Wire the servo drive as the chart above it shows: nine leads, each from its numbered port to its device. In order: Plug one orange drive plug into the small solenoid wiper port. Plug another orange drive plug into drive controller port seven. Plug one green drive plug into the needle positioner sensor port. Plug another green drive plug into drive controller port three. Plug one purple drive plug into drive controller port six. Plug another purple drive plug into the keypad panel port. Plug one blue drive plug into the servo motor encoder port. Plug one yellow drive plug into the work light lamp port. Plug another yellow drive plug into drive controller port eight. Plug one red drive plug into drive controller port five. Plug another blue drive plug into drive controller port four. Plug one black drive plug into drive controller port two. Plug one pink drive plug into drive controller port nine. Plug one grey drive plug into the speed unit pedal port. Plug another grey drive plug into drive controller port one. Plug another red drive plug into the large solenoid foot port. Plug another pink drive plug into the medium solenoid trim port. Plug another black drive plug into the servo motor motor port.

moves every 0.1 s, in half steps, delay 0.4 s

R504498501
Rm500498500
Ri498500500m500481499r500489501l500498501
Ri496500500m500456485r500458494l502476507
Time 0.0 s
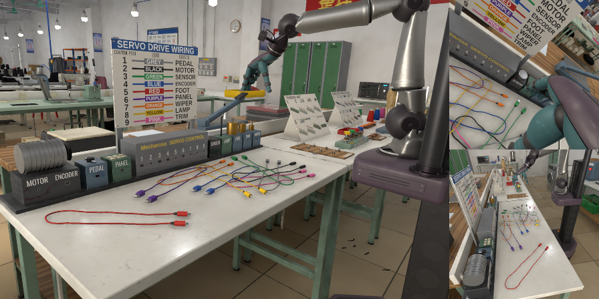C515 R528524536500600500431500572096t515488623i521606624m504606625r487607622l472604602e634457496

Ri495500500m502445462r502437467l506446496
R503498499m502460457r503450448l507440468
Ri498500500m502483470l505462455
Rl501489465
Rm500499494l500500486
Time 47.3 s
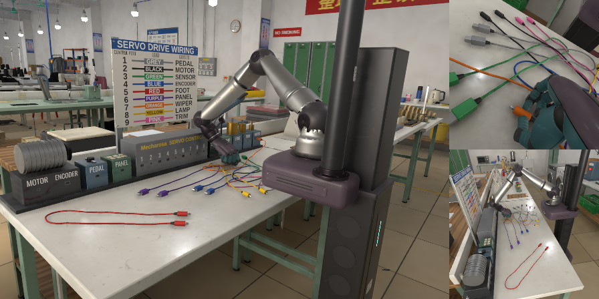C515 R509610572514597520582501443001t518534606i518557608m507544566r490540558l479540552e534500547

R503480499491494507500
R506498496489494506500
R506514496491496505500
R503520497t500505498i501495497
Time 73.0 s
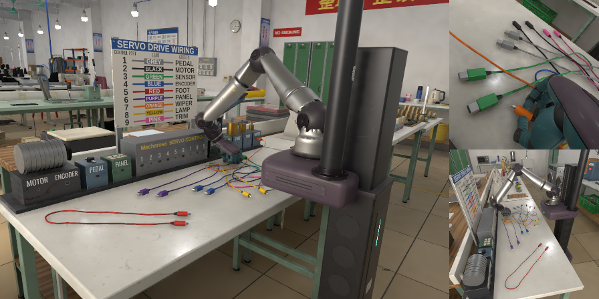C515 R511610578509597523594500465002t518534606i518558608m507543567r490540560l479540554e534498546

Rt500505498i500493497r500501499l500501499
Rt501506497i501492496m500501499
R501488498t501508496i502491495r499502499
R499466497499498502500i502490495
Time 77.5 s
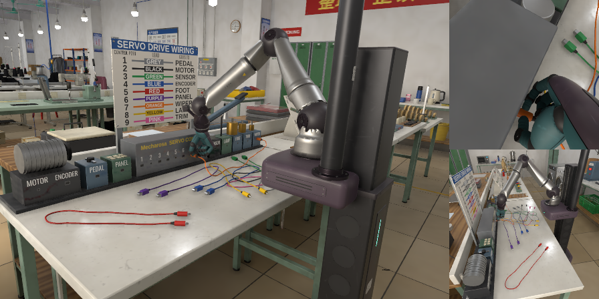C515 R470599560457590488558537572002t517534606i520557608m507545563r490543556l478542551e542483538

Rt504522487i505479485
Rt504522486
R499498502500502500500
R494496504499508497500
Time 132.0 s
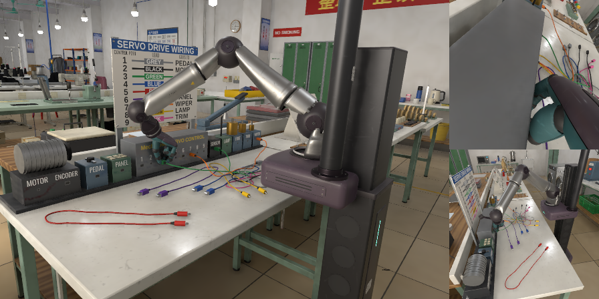C515 R443594531489598515576499565010t512535624i523559625m507561625r490543556l478542551e503495508

hold
hold
Rt513530487i499484494
hold
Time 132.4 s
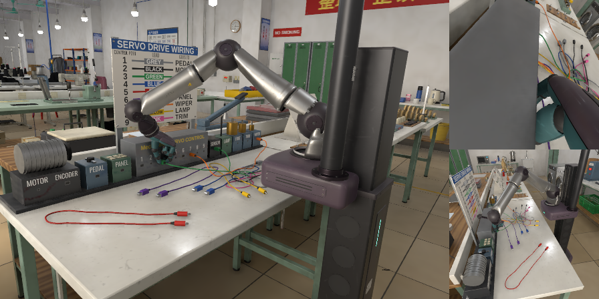C515 R442594531489598515580499560009t510536623i521559625m507561625r490543556l478542551e501497509

hold
Rt513529487m498483492
Rt514529487i498485494
R497498507501496503500t514528488i498486494
R500496504501488503500m498484492
R504496501501480503500t514528488
R507496499500474500500
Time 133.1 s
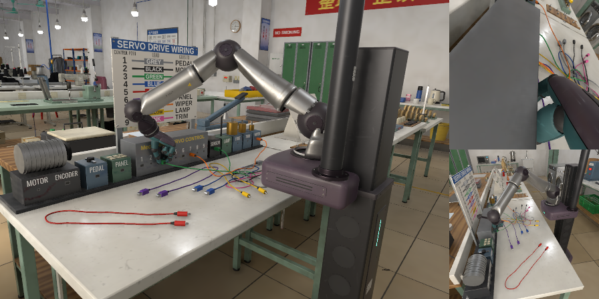C515 R442594531489598515580499560010t510535623i523558625m507561625r490543556l478542551e501498509

R510496497500476500500t514528487
hold
hold
Rt510530487i498485494m499486493
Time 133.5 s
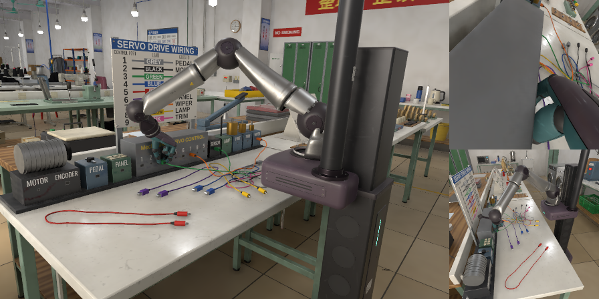C515 R442594531488598514575500566010t512535624i523559625m507561625r490543556l478542551e502496509

hold
hold
hold
hold
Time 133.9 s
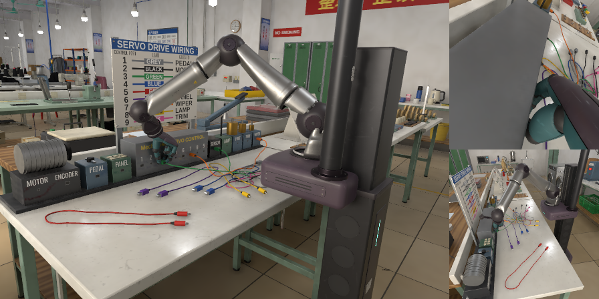C515 R443594531487598513569500572010t515534624i523559625m507560625r490543556l478542551e504493509

hold
R502496501t509529487
R501496503t507522492i498489496m499490496
Rt503508498i499496499m499496499
Rt500499500i500501500m500501500
Rt500497500i500503500m500503500
Rt501496500i500505500m500505500
Rt501494500i500507500m500507500r500498503l500500503
Rt500496500i500505500m500503500r500497504l500499503
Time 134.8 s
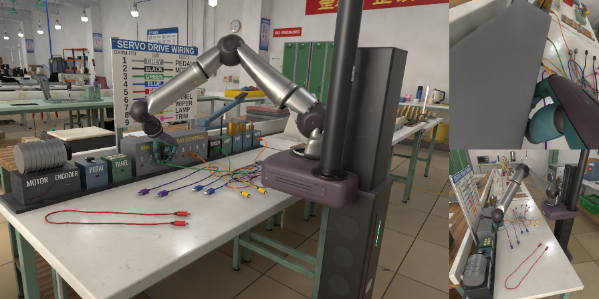C515 R443594531487598513569499572013t515532625i524560626m507560625r490543556l478542551e504493509

Rt500498500r500498506l501498506
R503496499m499499500l500499503
R505482498t500501500l500500503e504490491
R509466493501500503500r500500502l500500502
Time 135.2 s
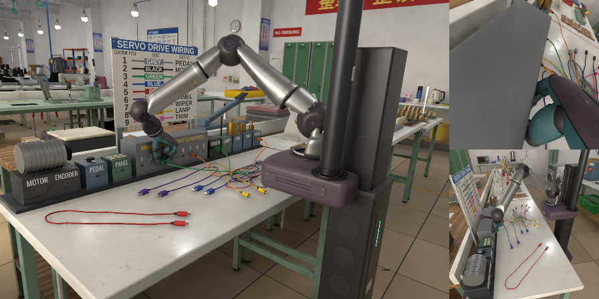C515 R443594531487598513569499572024t515527625i524565625m507566625r490542558l478541553e504493509

R525454480506496507500r500500502
R539448468512494513500r500500502
R549454459517492517500r500500502l501500501
R548462461516492519500
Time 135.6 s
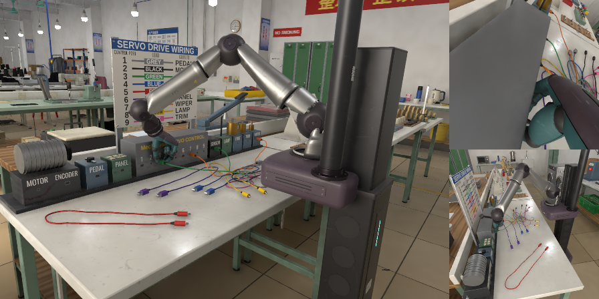C515 R443593531487598513569499572025t515527625i524567625m506566625r490540563l478540557e504493508

R537476472512496513500
Rl500499501
hold
hold
